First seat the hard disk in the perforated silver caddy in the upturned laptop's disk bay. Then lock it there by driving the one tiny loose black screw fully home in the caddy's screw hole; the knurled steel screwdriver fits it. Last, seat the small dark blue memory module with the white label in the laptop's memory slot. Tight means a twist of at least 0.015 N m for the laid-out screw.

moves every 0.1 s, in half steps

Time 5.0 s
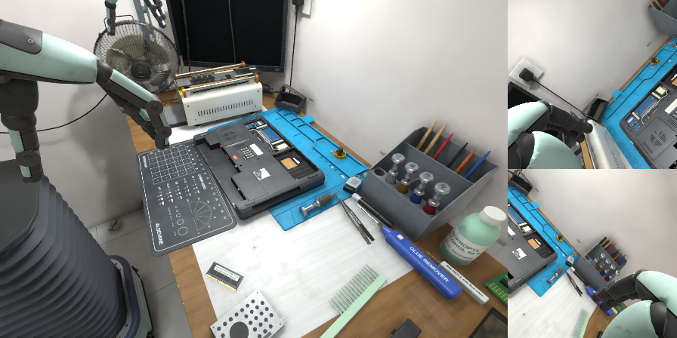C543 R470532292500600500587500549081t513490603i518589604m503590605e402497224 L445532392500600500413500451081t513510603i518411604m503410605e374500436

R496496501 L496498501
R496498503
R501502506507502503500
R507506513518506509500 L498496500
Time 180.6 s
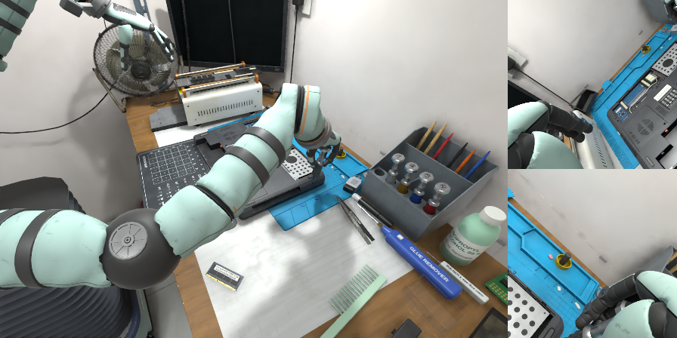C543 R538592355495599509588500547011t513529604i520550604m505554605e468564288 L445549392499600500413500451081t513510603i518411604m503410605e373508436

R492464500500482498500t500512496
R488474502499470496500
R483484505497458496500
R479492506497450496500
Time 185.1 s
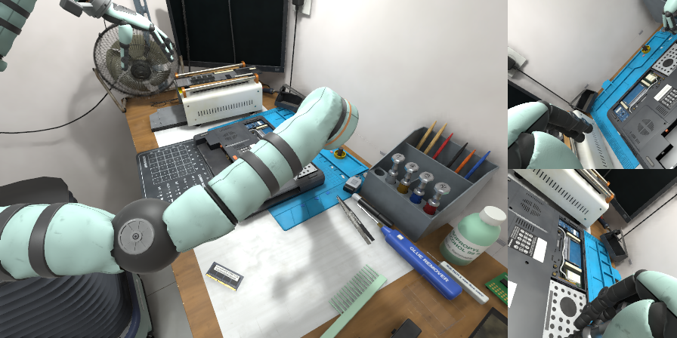C543 R527592357500600507505493600011t512529604i520550605m505554605e468566293 L445549392499600500413500451081t513510603i518411604m503410605e373508436

R494500501
R496500501
R496500499
R496500499
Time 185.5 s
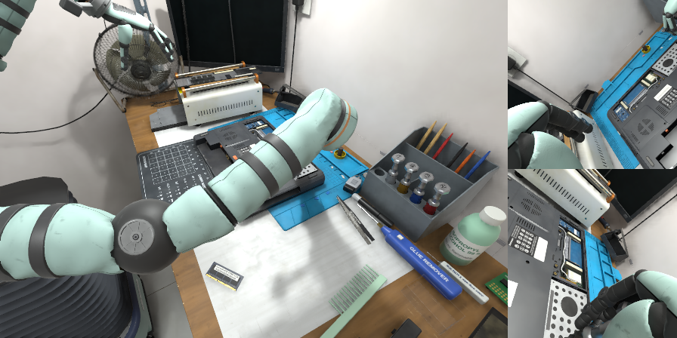C543 R527592357501600507504493600010t512529604i520549605m505554605e468567293 L445549392499600500413500451081t513510603i518411604m503410605e373508436

hold
hold
R496500501500516500500
R496500501500534500500
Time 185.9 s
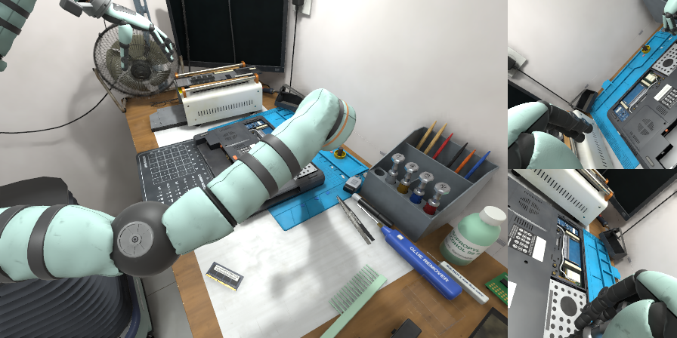C543 R527592357501600507509493599010t512529604i520549605m505554605e468567291 L445549392499600500413500451081t513510603i518411604m503410605e373508436

R496500499500556500500
R496500501500574500500
R494500503500582500500
R495500505502580500500
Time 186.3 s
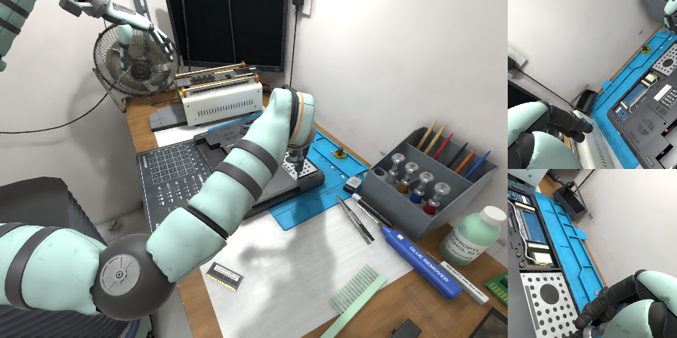C543 R527592358504600505557494582010t512529604i520549605m505554605e467568281 L445549392499600500413500451081t513510603i518411604m503410605e373508436

R496500503502550500500
hold
R498500500
hold
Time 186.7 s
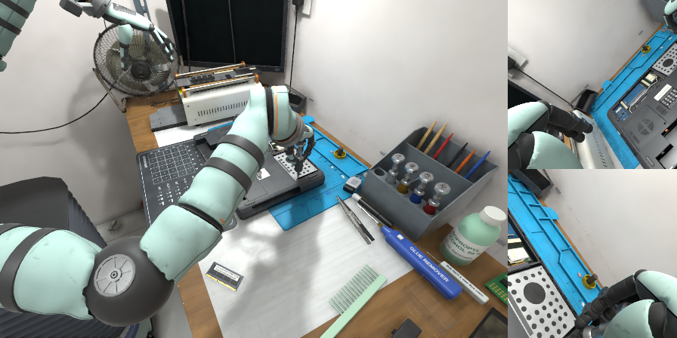C543 R527592358505600505574493567010t512529604i520549605m505554605e467567280 L445549392499600500413500451081t513510603i518411604m503410605e373508436

Rt500513496i499497499
R498500500t500514495m500490496
R498502500
R498502500500504500500
R498504500500512500500
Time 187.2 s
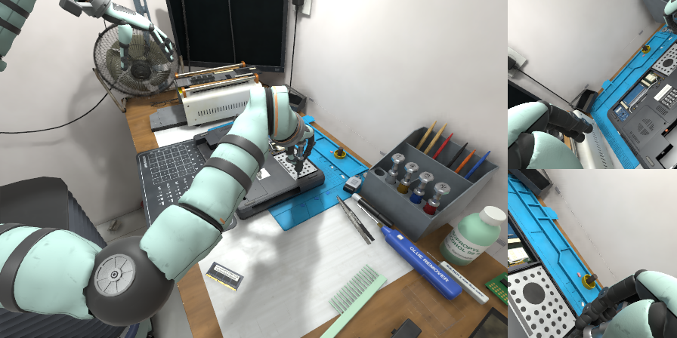C543 R527592358505600505574493566010t512529604i520549605m506554605e467568280 L445549392499600500413500451081t513510603i518411604m503410605e373508436

R498504500500526500500
R498504502498544500500
R500504502498558500500
R500504502500568500500
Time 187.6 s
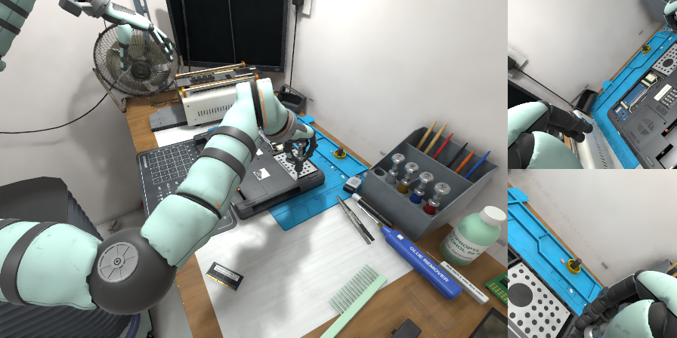C543 R527592358506600503591493541010t511529604i520549604m506554605e468566283 L445549392499600500413500451081t513510603i518411604m503410605e373508436

R500504502500574500500
R501504504498574500500t503514495
R501504504498574500500
R500502502500574498500
